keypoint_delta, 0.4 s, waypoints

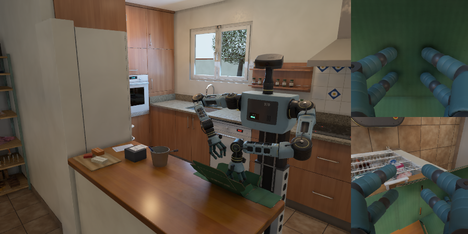R 286 603 1442, 35 88 -33, 61 -48 -63, 29, tips 19 -23 131, 19 23 131, -19 23 132, -19 -23 131. L 332 669 1205, 0 100 0, 69 0 -72, 29, tips 19 22 131, 19 -23 131, -19 -23 131, -19 23 131. Base. Camera 1627, 0 23 97, 100 1 0

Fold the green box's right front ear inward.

R516552514494500499494502499i500500500m500500499r500500501 L501506500496500504503500497t500499500i500500500m500503500r500500500 B500500500
